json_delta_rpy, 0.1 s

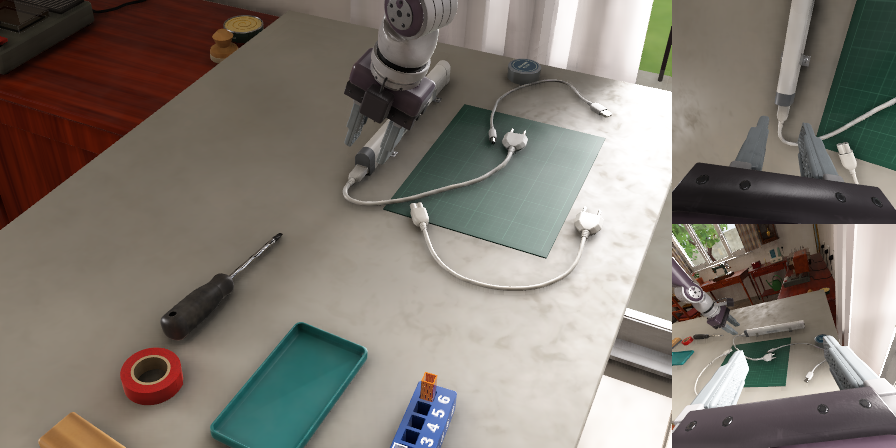R 399 14 243, 41 87 -29, 89 -45 -11, 94. L 342 499 71, 24 20 -95, -58 -76 -31, 38. Camera -562 689 674, 77 -12 -62, -17 -99 -1

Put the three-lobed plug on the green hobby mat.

{}
